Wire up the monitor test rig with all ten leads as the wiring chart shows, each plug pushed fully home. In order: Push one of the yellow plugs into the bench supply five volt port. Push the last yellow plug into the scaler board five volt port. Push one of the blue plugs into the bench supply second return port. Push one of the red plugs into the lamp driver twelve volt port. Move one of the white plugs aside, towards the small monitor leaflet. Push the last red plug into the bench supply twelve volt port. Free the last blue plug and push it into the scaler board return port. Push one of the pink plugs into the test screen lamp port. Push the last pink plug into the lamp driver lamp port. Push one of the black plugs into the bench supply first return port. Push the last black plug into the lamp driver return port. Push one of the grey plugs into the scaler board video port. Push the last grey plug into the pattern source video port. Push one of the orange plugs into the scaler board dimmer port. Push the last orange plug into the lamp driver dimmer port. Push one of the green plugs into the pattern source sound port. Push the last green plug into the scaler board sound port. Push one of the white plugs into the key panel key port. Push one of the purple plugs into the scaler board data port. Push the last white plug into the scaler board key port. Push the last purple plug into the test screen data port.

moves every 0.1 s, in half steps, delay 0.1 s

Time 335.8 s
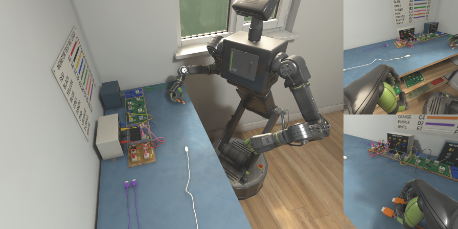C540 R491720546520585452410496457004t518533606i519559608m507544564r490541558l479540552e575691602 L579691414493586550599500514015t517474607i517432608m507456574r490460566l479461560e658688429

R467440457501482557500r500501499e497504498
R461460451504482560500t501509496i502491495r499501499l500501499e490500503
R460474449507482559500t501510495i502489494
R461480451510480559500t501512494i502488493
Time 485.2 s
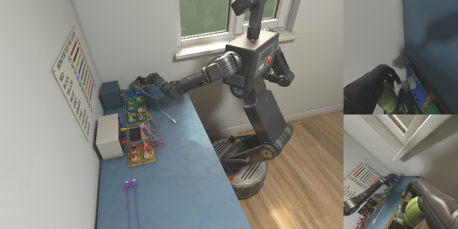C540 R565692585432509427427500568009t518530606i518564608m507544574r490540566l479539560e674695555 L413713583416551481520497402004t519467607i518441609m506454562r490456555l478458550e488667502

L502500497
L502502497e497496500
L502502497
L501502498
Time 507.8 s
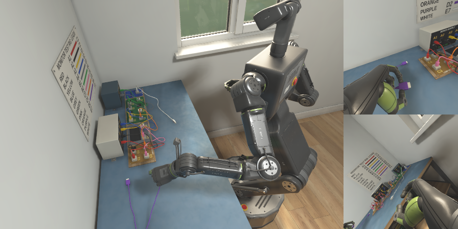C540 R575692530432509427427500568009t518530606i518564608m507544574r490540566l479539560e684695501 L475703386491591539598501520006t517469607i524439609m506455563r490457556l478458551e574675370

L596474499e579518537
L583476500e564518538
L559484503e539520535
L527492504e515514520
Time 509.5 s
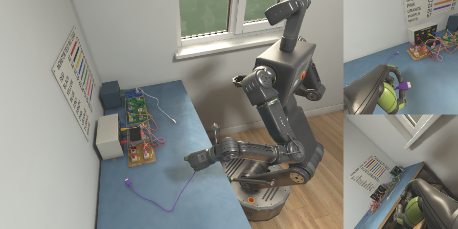C540 R594692545432509427427500568009t518530606i518564608m507544574r490540566l479539560e702695515 L514697399492591540598500519006t518469607i524439609m506455562r490457556l478458551e611681394

B490436499
B490437499
B491442499
B493449499
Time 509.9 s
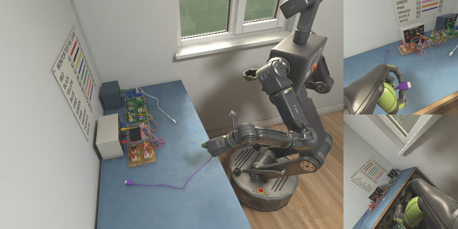C540 R616692562432509427427500568009t518530606i518564608m507544574r490540566l479539560e724695532 L535697417492591540598500519006t518469607i524439609m506455562r490457556l478458551e632681411

B494457499
B495467500
B496479500
B499491500
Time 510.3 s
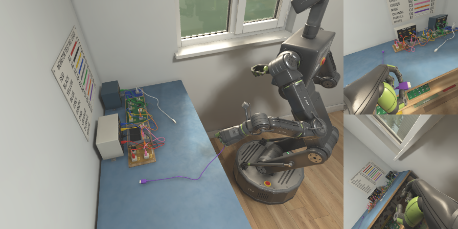C540 R631692575432508428427500569009t518530606i518564608m507544574r490540566l479539560e739695544 L551697430492591540598501519006t518469607i524439609m506455562r490457556l478458551e647681423

hold
hold
hold
hold
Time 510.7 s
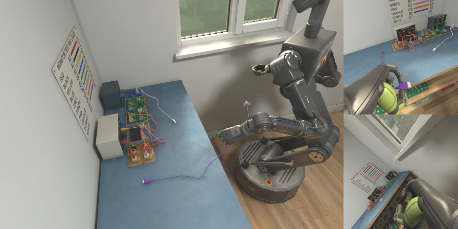C540 R632692575432509428427500569009t518530606i518564608m507544574r490540566l479539560e741695545 L552698430492591540598500519006t518469607i524439609m506455562r490457556l478458551e649681425

hold
L496494529
L487490560
L479486588
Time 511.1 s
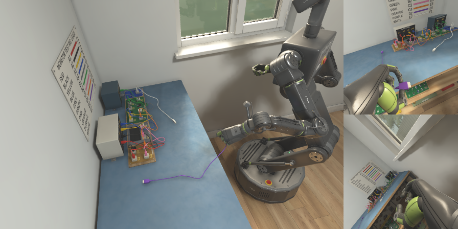C540 R633692575432509428427500569009t518530606i518564608m507544574r490540566l479539560e741695545 L552697432492591540598500519006t518469607i524439609m506455562r490457556l478458551e649681425

L479484605
L478484614
L477484619
L474482619
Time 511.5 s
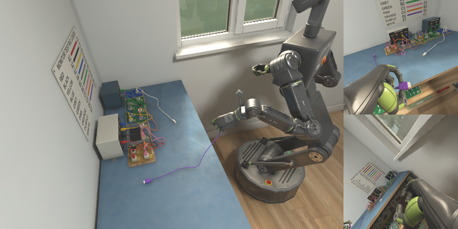C540 R632692575432509428427500569009t518530606i518564608m507544574r490540566l479539560e741695545 L548695453492591540598500519006t518469607i524439609m506455562r490457556l478458551e642685426

L471482617
L469484616
L467486616
L465486615
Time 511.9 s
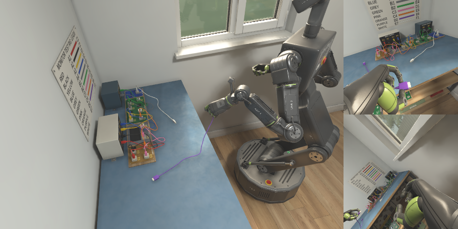C540 R632692575432509428427500569009t518530606i518564608m507544574r490540566l479539560e741695545 L542691478492591540598500519006t518469607i524439609m506455562r490457556l478458551e623690428

L465486615
L465486615
L462486615
L462486615
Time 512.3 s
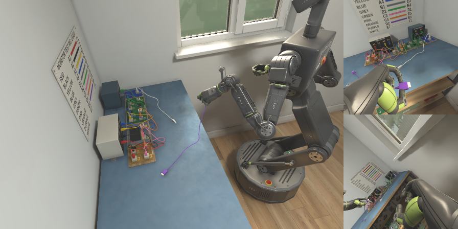C540 R632692575432509428427500569009t518530606i518564608m507544574r490540566l479539560e741695545 L533689506492591540598500519006t518469607i524439609m506455562r490457556l478458551e591691441

L465486615
L467486616
L467486612
L471488600
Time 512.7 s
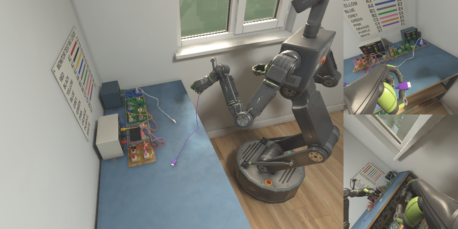C540 R632692575432509428427500569009t518530606i518564608m507544574r490540566l479539560e741695545 L525686530492591540598500519006t518469607i524439609m506455562r490457556l478458551e575689462

L478490580
L488492545
L497496515t503485491
hold
